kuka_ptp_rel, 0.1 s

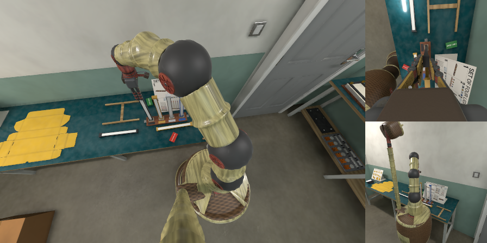R joints -35 20 20 79 3 59 -56, 552 383 1096, 0 5 -100, 100 -1 0, 19. Torso joints 252. Base. Head -9 64. Camera 38 187 1721, 43 -7 -90, -15 -99 0

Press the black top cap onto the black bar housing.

PTP_REL {A1 -0.01, A2 0.06, A3 0.12, A4 0.07, A5 0.01, A6 -0.25, A7 -0.01}
GRIP(9.1)
